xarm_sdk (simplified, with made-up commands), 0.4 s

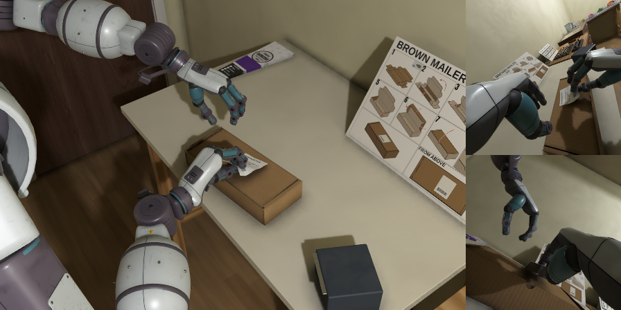R 563 -54 897, 84 7 -54, 54 3 84, 0, tips 21 50 152, 30 65 154, 5 68 153. L 623 68 943, 14 -22 -97, -54 80 -26, 42, tips 21 -27 153, 30 -89 154, 6 -89 154. Base. Camera 49 -804 1762, 42 61 -67, 79 -61 -7
right.set_servo_cartesian([562.5, -53.6, 896.8, 123.0, -0.4, 94.3])
right.set_gripper_position(0)
right.move_thumb(21.2, 50.4, 152.2)
right.move_index(29.6, 65.5, 154.1)
right.move_middle(5.5, 68.1, 153.3)
left.set_servo_cartesian([622.8, 67.8, 943.3, -165.0, -0.4, -145.8])
left.set_gripper_position(298)
left.move_thumb(21.4, -26.9, 153.2)
left.move_index(29.6, -89.3, 154.4)
left.move_middle(5.9, -88.8, 154.3)
base.move(0.0, 0.0, 0.0)

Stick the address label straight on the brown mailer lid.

right.set_servo_cartesian([566.3, -51.9, 896.9, 123.0, -0.5, 90.9])
right.move_thumb(22.3, 56.5, 150.8)
right.move_index(29.2, 59.3, 151.8)
right.move_middle(6.0, 65.1, 151.4)
left.set_servo_cartesian([623.0, 55.9, 938.3, -169.0, -0.4, -145.0])
left.set_gripper_position(299)
left.move_thumb(21.5, -27.5, 153.3)
left.move_middle(5.9, -88.9, 154.3)
base.move(0.1, 0.0, 0.0)
